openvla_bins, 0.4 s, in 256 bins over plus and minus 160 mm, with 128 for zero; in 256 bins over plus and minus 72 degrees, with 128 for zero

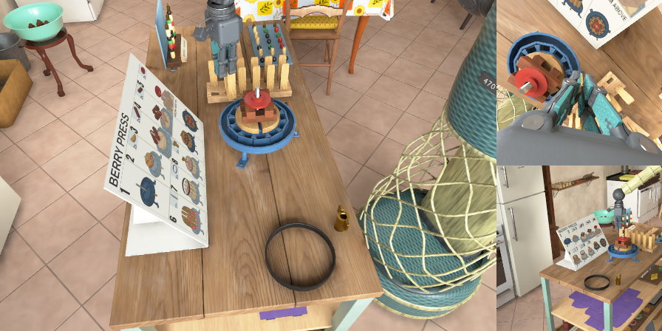R -62 -261 890, 1 63 77, -52 -66 55, 8. Base. Camera 726, -1 -64 -77

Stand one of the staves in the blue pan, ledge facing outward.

149 136 124 128 123 122 0 128 128 128
